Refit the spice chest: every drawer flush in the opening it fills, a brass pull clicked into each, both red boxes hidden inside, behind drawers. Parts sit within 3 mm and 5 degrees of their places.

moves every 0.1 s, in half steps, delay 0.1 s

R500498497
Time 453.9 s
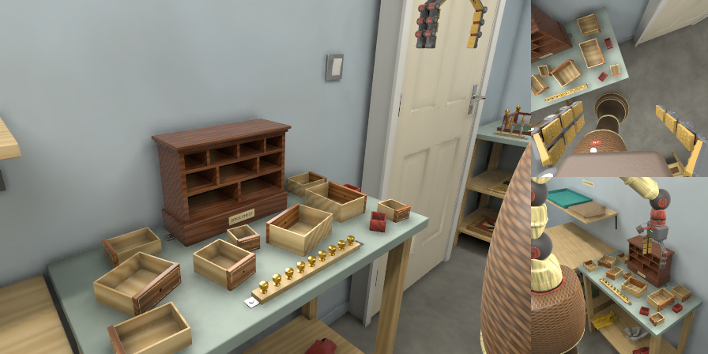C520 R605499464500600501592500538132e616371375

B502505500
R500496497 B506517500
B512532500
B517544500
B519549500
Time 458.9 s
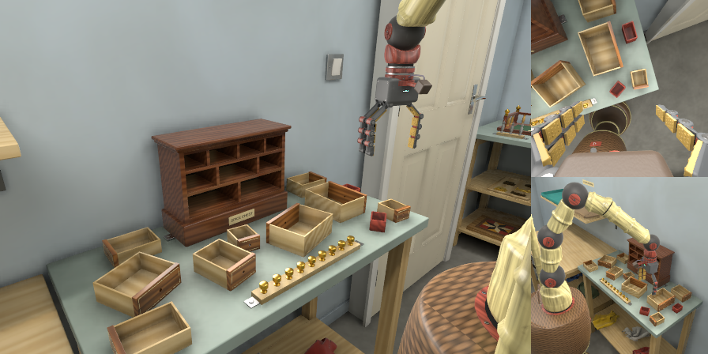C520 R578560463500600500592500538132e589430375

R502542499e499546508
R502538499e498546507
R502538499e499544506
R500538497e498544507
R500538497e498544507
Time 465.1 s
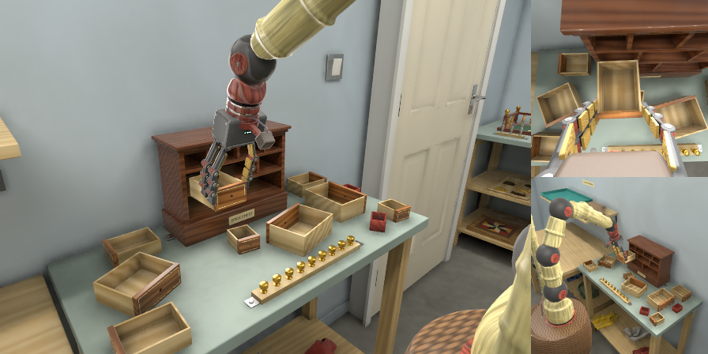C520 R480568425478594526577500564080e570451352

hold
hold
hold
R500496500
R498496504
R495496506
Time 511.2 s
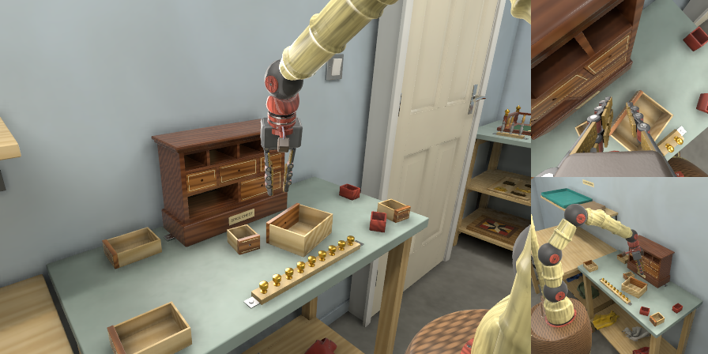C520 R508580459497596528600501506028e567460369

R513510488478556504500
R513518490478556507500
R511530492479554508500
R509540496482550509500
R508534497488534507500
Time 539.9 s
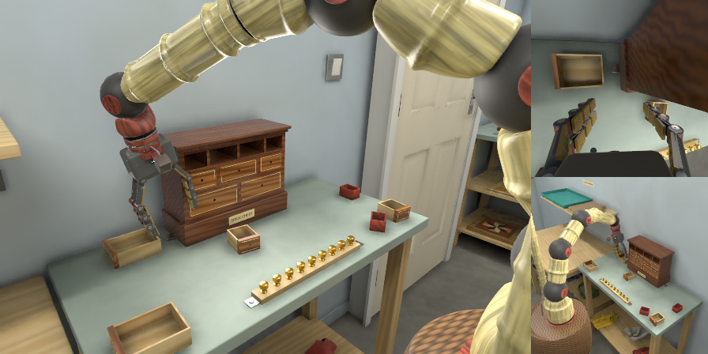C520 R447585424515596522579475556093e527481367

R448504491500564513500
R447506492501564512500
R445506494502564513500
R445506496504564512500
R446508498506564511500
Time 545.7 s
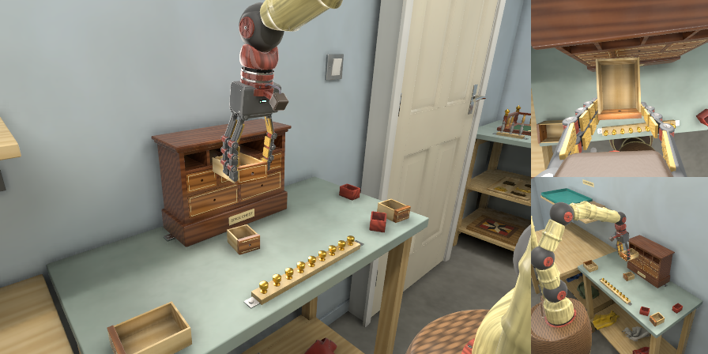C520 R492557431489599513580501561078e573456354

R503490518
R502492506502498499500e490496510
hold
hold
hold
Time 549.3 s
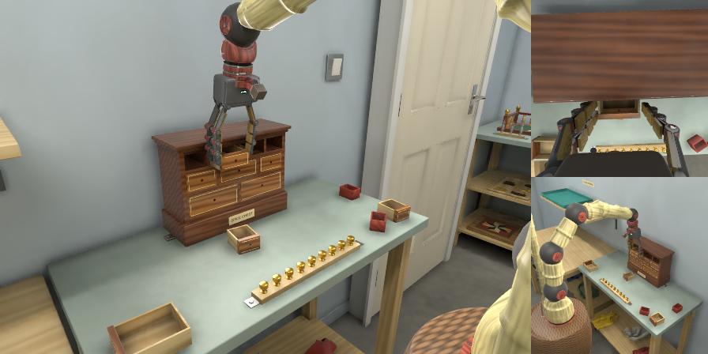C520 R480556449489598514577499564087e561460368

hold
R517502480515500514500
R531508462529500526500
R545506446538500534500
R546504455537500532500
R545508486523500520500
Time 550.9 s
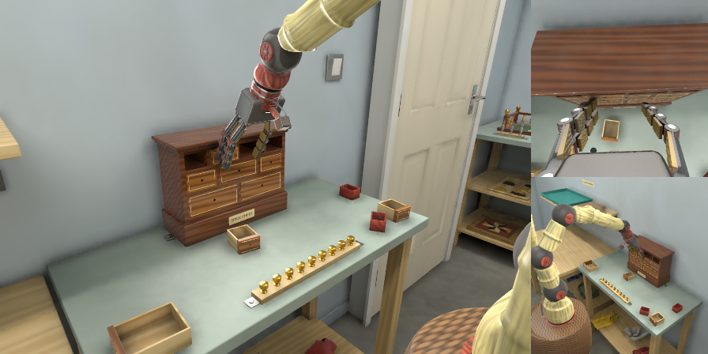C520 R485559454468586539577501564087e574457356

R496494505
hold
hold
hold
R495506466495520496506
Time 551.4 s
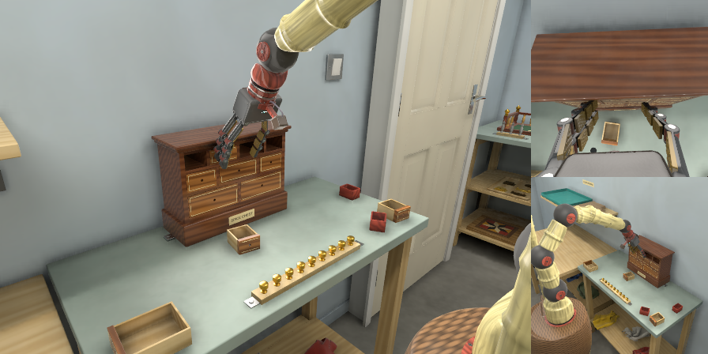C520 R484559455467586539577501564087e573458358

R489514428490540493500
R475524394487552490500
R465528384487556492500
R459534381484556495500
R457536382482554496500
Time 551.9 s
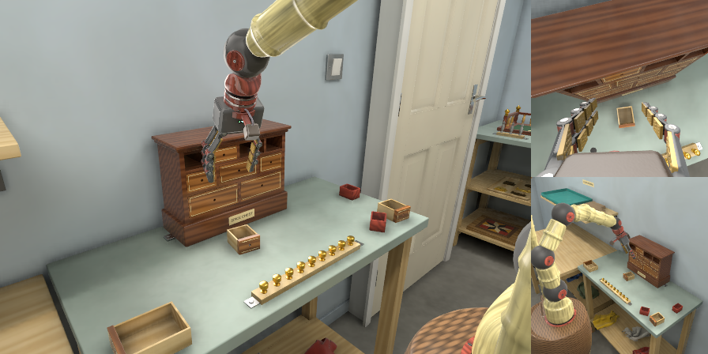C520 R480563440482590539591500542088e568458354

R455536384482552499500
R454538382482552499500
R453538380481550502500
R451538382480550503500
R453538380481550504500
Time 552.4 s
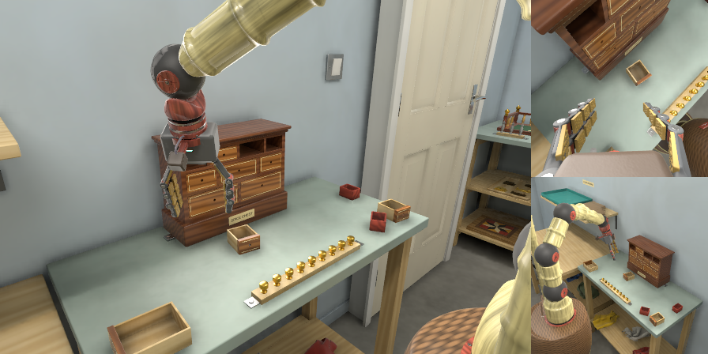C520 R467574408502596529600500492093e554463352

R451540382482552506500
R453542380483552508500
R451542382483552510500
R453542383481554512500
R454544385482556513500
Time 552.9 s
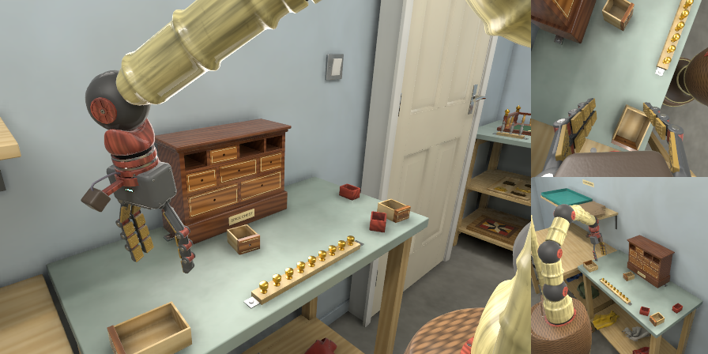C520 R455584381507599515588501453093e542468348

R458546394485552514500
R464540412488546514500
R479524446490528510500
hold
R500498497497502502500
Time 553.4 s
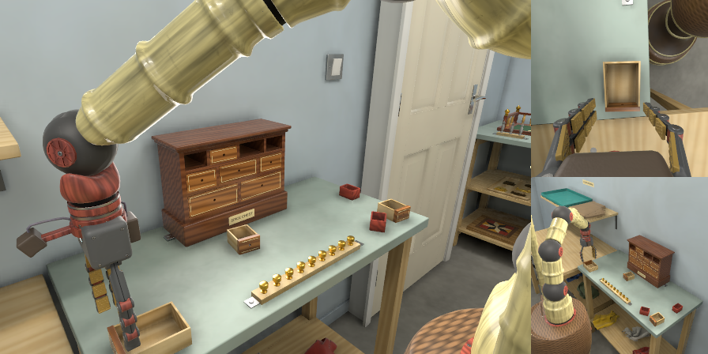C520 R445595355501600501559501420093e535473343

R501496502
hold
R503504498
R508516497
R510526497
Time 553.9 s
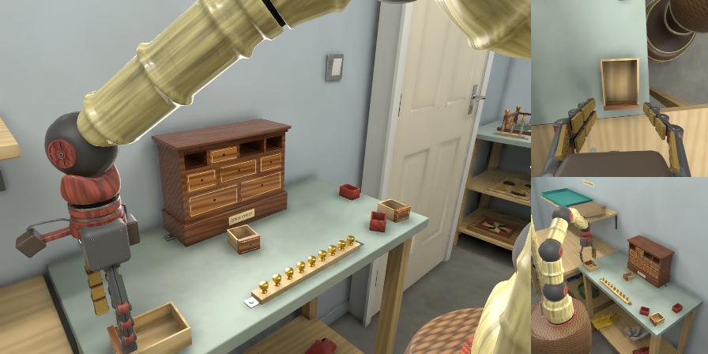C520 R444596355500600500559500419093e535473343

R509528498
R504524499
R502522499
R502516499501500502474
R502510499
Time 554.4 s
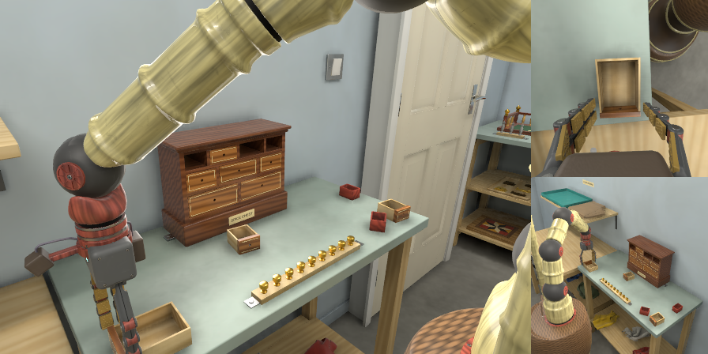C520 R445603354500600500559500419093e533475343

R503502498
hold
hold
hold
hold
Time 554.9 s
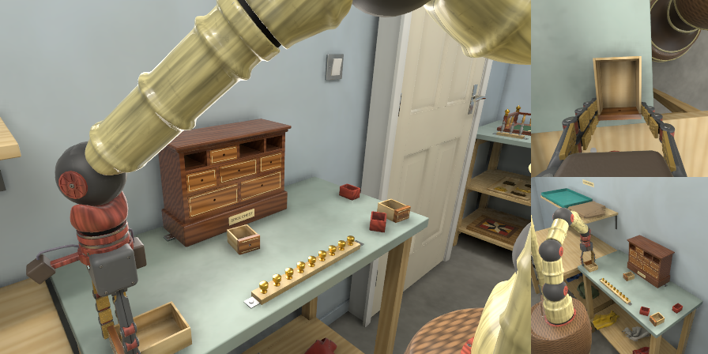C520 R445605354500600500559501419078e533476343

hold
R503498500
R501498502
hold
hold
hold
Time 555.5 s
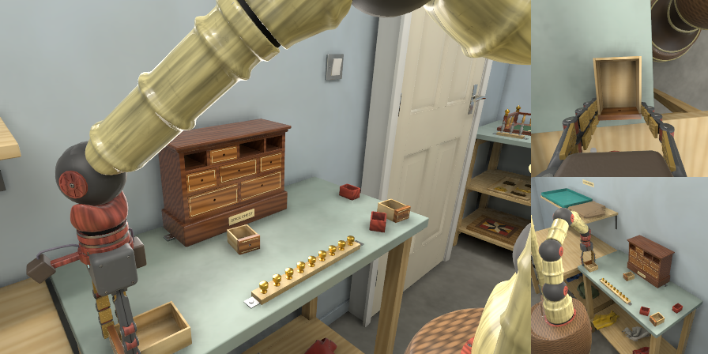C520 R445605354500600500559501419078e533476343

R520476520500486500500
R541454544500470500500
R562434573498456501500
R574432589499450498500
R576436598499448498500
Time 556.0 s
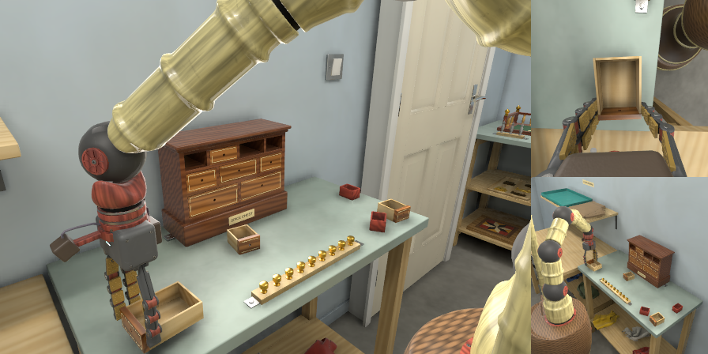C520 R452598363499600500572501431078e540471346

R574440599502448499500
R575444601502450499500
R577442603503452498500
R575444604502452499500
R575444604502452499500
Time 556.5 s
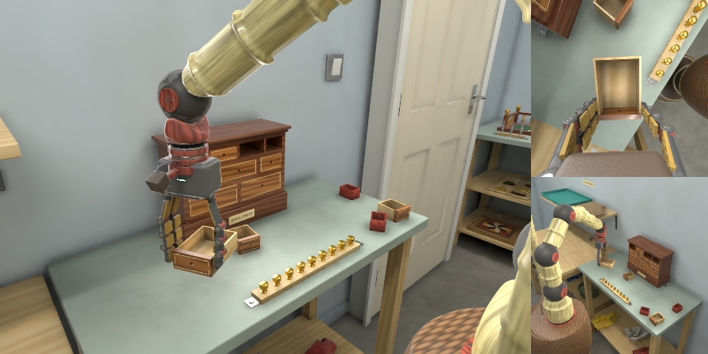C520 R470584388499600499595501469078e556463352

R575446607502452499500
R573446608503452498500
R571446609502450499500
R571446609502450499500
R570446610502450499500
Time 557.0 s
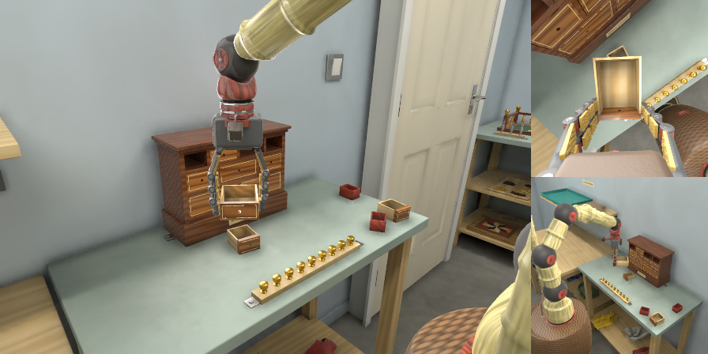C520 R489571415499600499599501511078e566459357

R568448611503448498500
R564450612503446498500
R559454606502446499500
R543464580502460499500
R524476552503476500500
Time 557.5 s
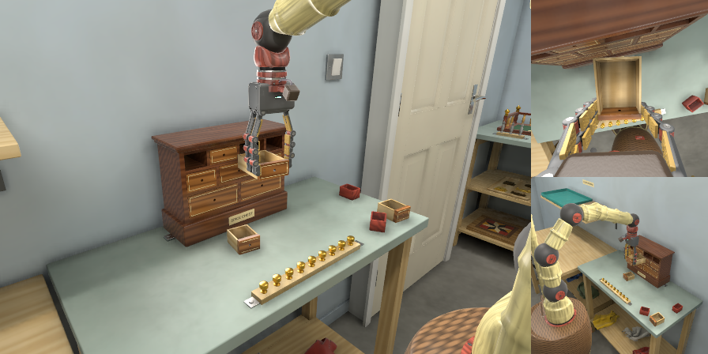C520 R505559443499600499584501554078e569458365

R509488526503488500500
R504492509
R504496502502498499500
R504496502
hold
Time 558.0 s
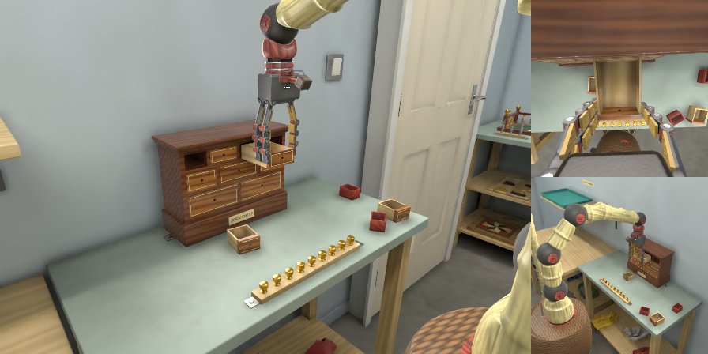C520 R508556450499600500577501564078e569459368

hold
hold
hold
R501498502500500503500
R501500504
R500500507
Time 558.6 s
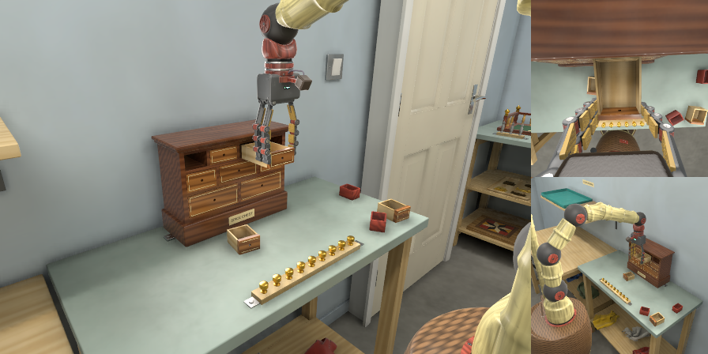C520 R508556451500600500577500564078e569459369

R498498507
R496496508
R495496506
R498496507
R496496505
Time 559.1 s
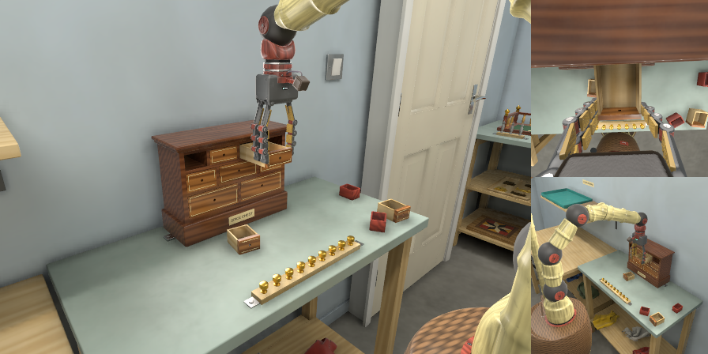C520 R506557453499600500577501564078e568460371

R500496503
hold
hold
hold
hold
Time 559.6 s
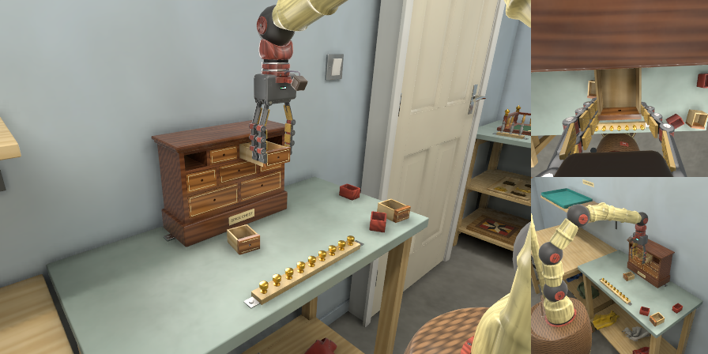C520 R505556454499600500577501564078e567460371

R494496509
R486496521503498500500
R477496532
R472496536
R475496534
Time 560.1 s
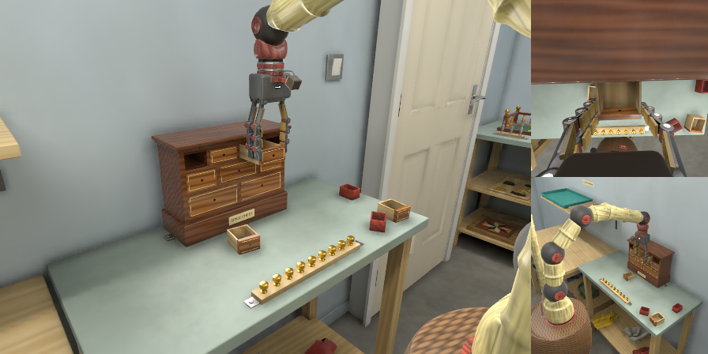C520 R502556458499600501576500564078e565462374

R480496527500500500510
R491496514501500502509
hold
hold
hold
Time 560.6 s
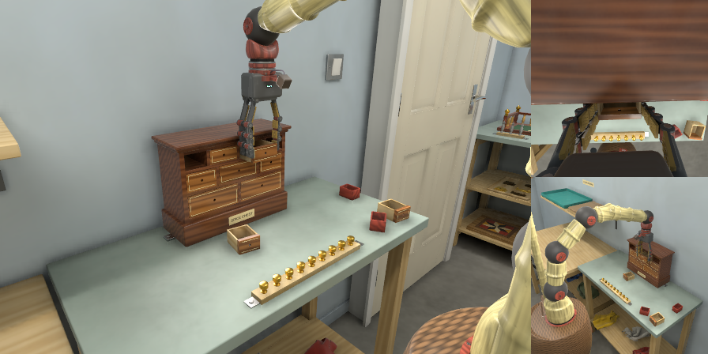C520 R498556463499600501576500565081e561465379

hold
hold
R502496499
hold
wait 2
R512502486514502512500
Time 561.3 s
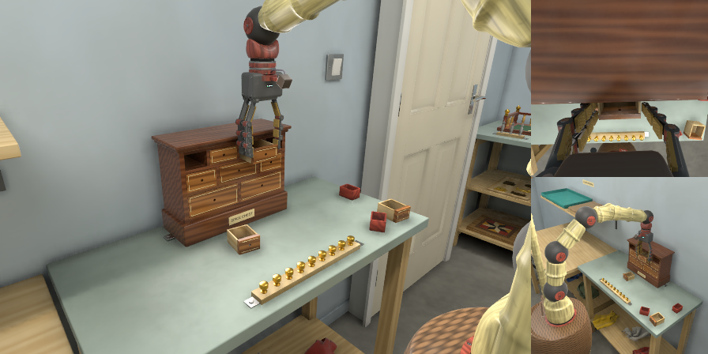C520 R498556463499600501576500564087e561465379

R522508473529502526500
R534506462538500531500
R534504462540500533500
R528508467540500533500
R528512474536500531500
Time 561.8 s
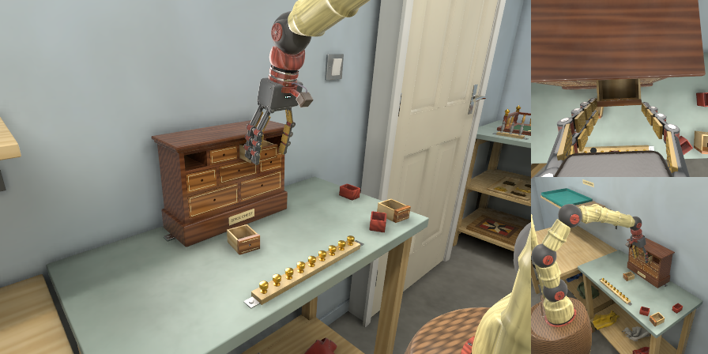C520 R503558457480595523577500564087e575457360

R536506495524500519500
R540500520
R524496532
R499498528
R485496524
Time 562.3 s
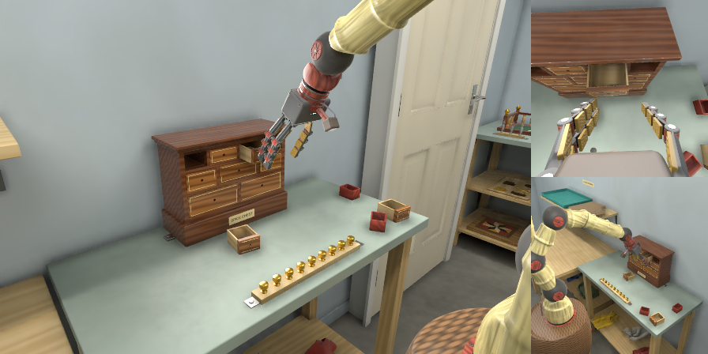C520 R510560458467586539577501564087e584457350

R480494523
R481494524
R480496527
R480498527
R480496527
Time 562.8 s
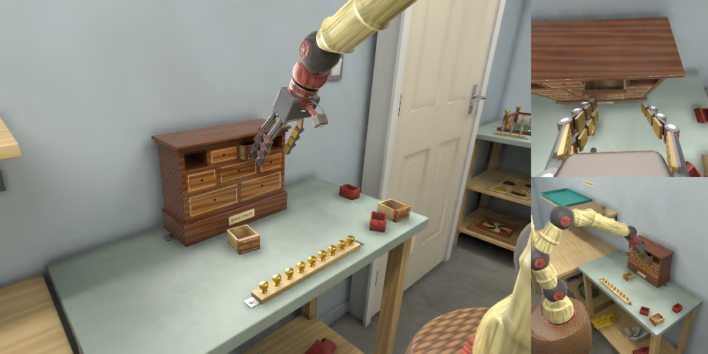C520 R505560464467586539577500564087e580458356

R486494521
R491494514
R495496506
R496496505
hold
